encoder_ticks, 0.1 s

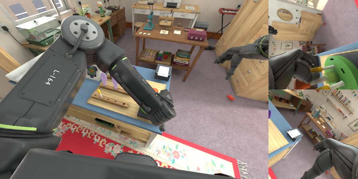R joints -9 122 17 120 -85 50 -134, 476 -310 331, 0 0 -100, 100 0 0, 81, tips 13 -10 103, 18 89 104, 3 90 105, -11 90 102, -24 88 86. L joints 107 -2 -116 122 39 -81 69, 410 -85 167, 55 35 -76, -55 84 -1, 15, tips 13 -25 104, 20 -53 105, 5 -53 106, -8 -34 52, -18 -33 47. Torso joints 734. Base. Head 7 52. Camera 128 7 587, 61 8 -79, 12 -99 0
1944,3442,2241,3415,1076,2622,526,81,13,-10,103,18,89,104,3,90,105,-11,90,102,-24,88,86,3267,2021,724,3439,2492,1124,2835,15,13,-25,104,20,-53,105,5,-53,106,-8,-34,52,-18,-33,47,734,0,0,2048,2126,2636

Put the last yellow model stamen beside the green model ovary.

1945,3439,2238,3417,1073,2621,527,81,13,-10,103,18,89,104,3,90,105,-11,90,102,-24,88,86,3297,1977,729,3443,2527,1115,2872,20,13,-23,104,20,-56,105,5,-56,106,-8,-34,54,-18,-33,47,735,0,0,2048,2126,2636
